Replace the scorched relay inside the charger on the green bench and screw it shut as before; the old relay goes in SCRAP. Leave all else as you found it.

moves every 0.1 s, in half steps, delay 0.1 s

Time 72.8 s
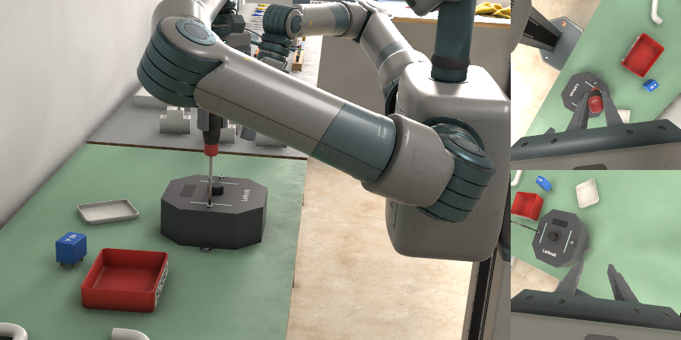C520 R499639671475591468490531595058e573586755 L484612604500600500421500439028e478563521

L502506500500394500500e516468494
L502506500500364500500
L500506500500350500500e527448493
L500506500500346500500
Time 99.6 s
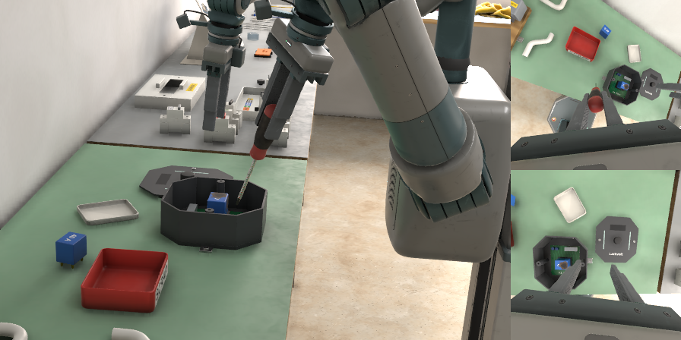C520 R482624657490599510521492597070e534545723 L508603572471594518458471586028e529525477

R516464603509516511500e583488544
R518464605509516509500e585494544
R524468606507516509500e589500544
R531470608507516507500e593506545
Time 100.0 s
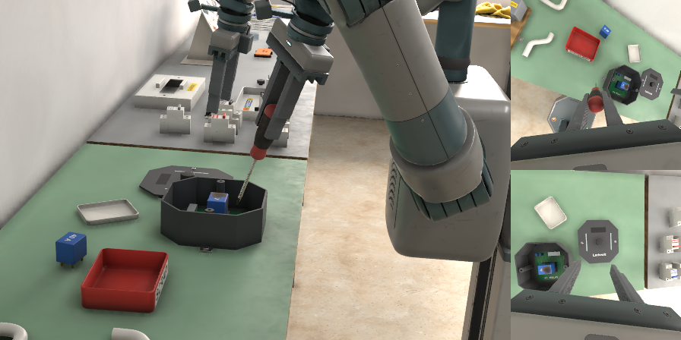C520 R485618676485598516531490595070e548544731 L508603572471594518458471586028e529525477

R537474607505516508500e595512547
R540478603503516508500e595520547
R544482600501516508500e595528545
R547488594501514506500e593536545
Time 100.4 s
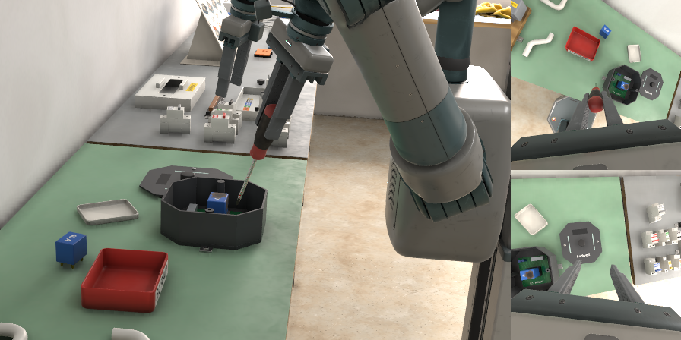C520 R490614690483597518539490592070e564547738 L508603573471594518458471586028e529525477

R549496590499514506500e589546544
R550502581498512504500e583552542
R551510573496510504500e581562542
R548516564494508505500e574568539
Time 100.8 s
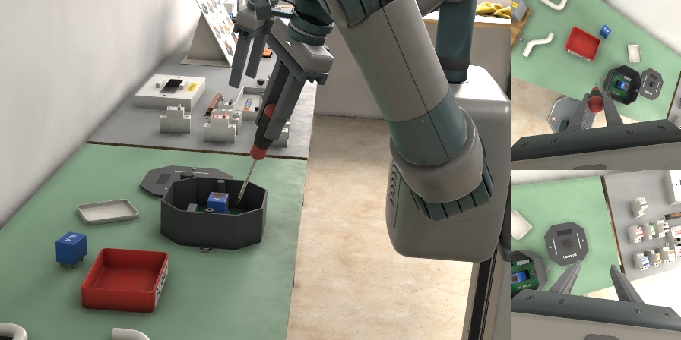C520 R497614705481596518545493589070e578556746 L508603573471594518458471586028e529525477

R546524556492506505500e568576538
R543530546490502503500e555580533
R538534536490500503500e545584530
R531538525490498503500e535590529
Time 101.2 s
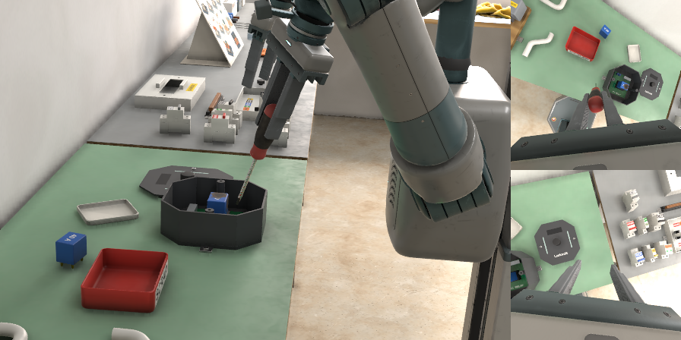C520 R504618714479597514548498588070e589569752 L508603573471594518458471586028e529525477

R525542514490496503500e522590524
R518544504490492501500e514590523
R512544497490490501500e502588518
R505542487490486501500e491586515
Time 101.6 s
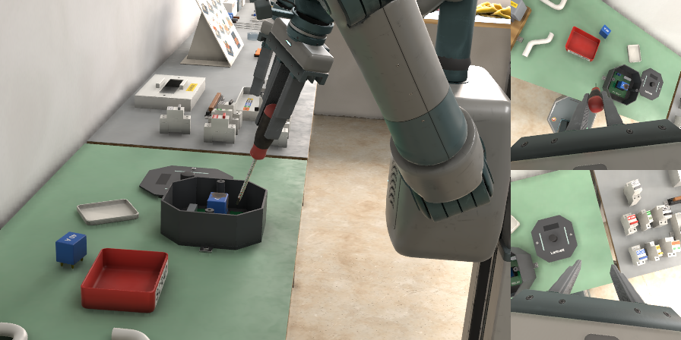C520 R508625717477597507546504589070e592585756 L508603573471594517458471586028e529525477

R498540480492484503500e483588514
R493538473492482503500e473584511
R489536467494480505500e465580507
R484532461494478505500e458574504
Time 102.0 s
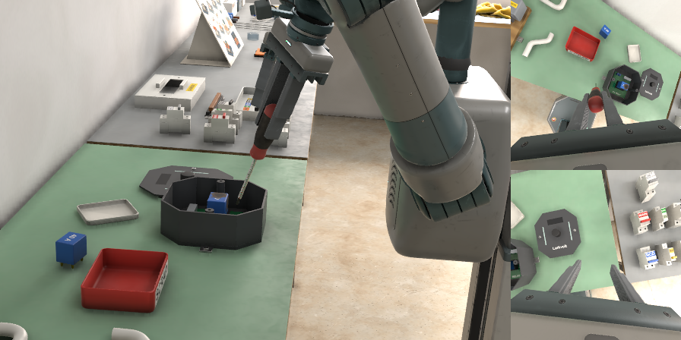C520 R507632713475597499536510593070e589599758 L508603573471594517458471586028e529525477

R480528456496478504500e450570501 Le496496502
R477524452496476504500e443562498
R475518448498476504500e433558494
R473514446500474504500e429554493
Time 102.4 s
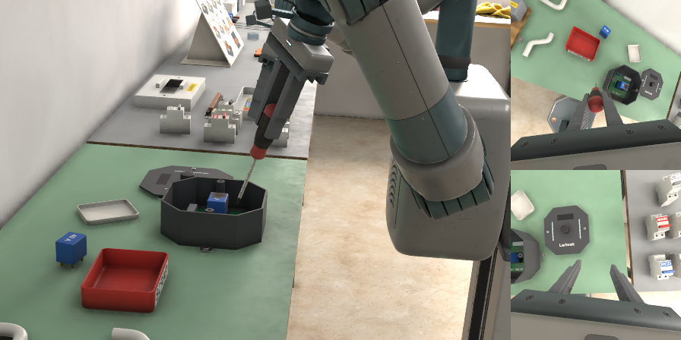C520 R504637707473596495526512596070e581609758 L508603573471594517458471586028e529525477

R470508445501474506500e427548489
R472504444503474506500e426538487
R473502446505474506500e426528485
R473498446505476506500e428522485
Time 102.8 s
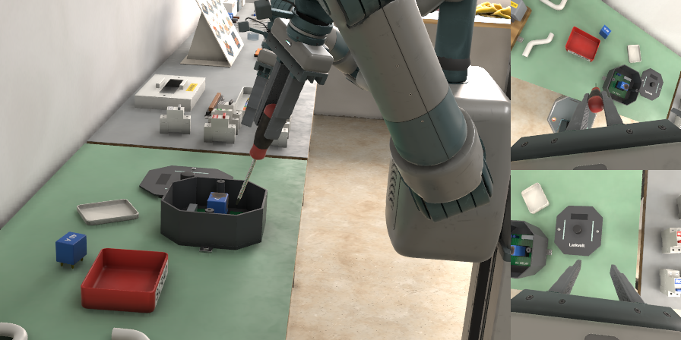C520 R499638699472596492511512599070e569616756 L508603573471594517458471586028e529525477

R475496448507476505500e432512485
R477494450507478505500e436508484
R479492454507478505500e440506484
R480490458507480505500e442504484
